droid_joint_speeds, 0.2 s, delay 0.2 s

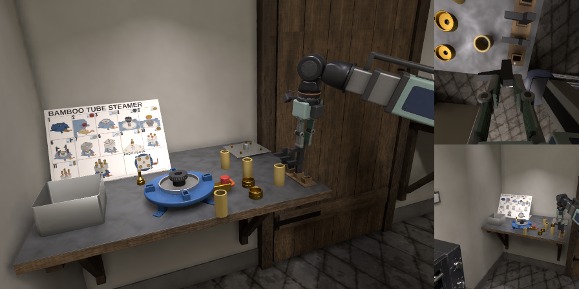R joints 48 107 40 28 -5 -103 30, 382 -404 158, -1 -12 -99, -98 -17 3, 20. Torso joints 537. Base. Camera 891 293 430, -29 -90 -31, -95 32 -5

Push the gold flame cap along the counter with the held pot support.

[-0.31, -0.07, 0.020, 0.021, -0.32, 0.07, -0.38, 1.00, 0.000, 0.000, 0.000, 0.00]
